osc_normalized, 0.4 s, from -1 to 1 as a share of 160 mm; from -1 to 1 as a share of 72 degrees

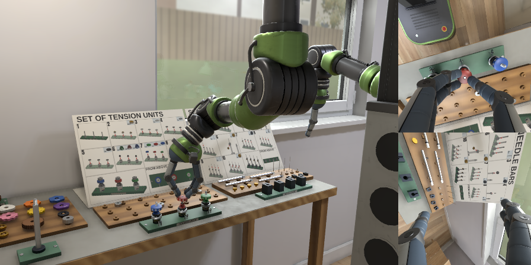R 457 -266 256, 69 -8 -72, 72 4 69, 126, tips 0 -75 146, 12 74 147, -12 74 147. L 385 238 84, 0 7 -100, 31 95 6, 10, tips 0 14 145, 12 -14 147, -12 -14 147. Base. Camera -420 669 423, 84 -50 -19, -51 -86 2

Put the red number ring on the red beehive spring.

[0.003, -0.001, -0.001, 0.000, 0.000, 0.000, -1.00, 0.000, 0.000, 0.000, 0.000, 0.000, 0.000, 0.000, 0.000, 0.000, -0.003, 0.012, -0.011, -0.081, -0.017, -0.001, 1.00, 0.000, 0.000, 0.000, 0.000, 0.000, 0.000, 0.000, 0.000, 0.000, 0.000, 0.000, 0.000]
